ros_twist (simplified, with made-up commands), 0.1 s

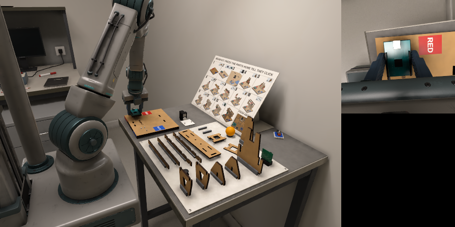R 324 423 912, 0 32 -95, 100 -1 0, 47. Base. Camera 63 -554 1370, 38 82 -43, 90 -43 -1

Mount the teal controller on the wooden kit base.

twist: {linear: {x: 0.001, y: 0.007, z: -0.017}, angular: {x: -0.05, y: -0.04, z: 0.00}}
gripper: {position: 0.037}
cmd_vel: {linear: {x: 0.000, y: 0.000}, angular: {z: 0.00}}
